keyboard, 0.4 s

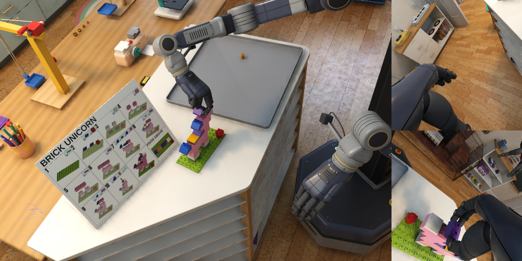R -119 953 859, -11 98 -17, 82 -1 -57, 26, tips 15 28 123, 24 69 125, 7 69 124, -10 43 56, -22 41 51. L 181 903 474, 0 100 0, 87 0 50, 96, tips 15 12 123, 21 -106 124, 4 -106 125, -13 -107 122, -28 -104 102. Base. Camera 1139, -11 78 62, 99 14 0

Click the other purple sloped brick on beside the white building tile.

R> d1 f10 s4 q1 x15
